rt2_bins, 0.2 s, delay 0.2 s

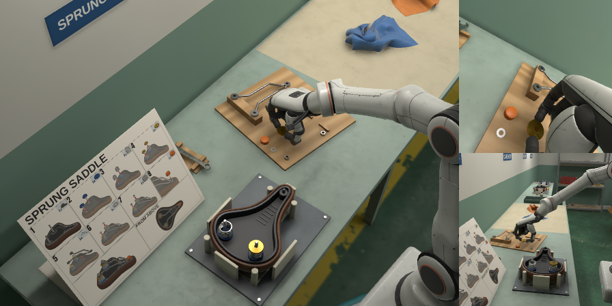R 655 -136 28, 4 0 -100, 97 -22 4, 17, tips 24 39 155, 25 90 157, 9 64 89, -14 61 80, -31 59 72. Base. Camera 10 748 1256, 44 -45 -77, -72 -70 -1

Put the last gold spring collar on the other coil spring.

0 118 155 146 127 129 140 252 128 128 128 128 128 128 128 128 128 128 128 128 128 128 128 128 128 128
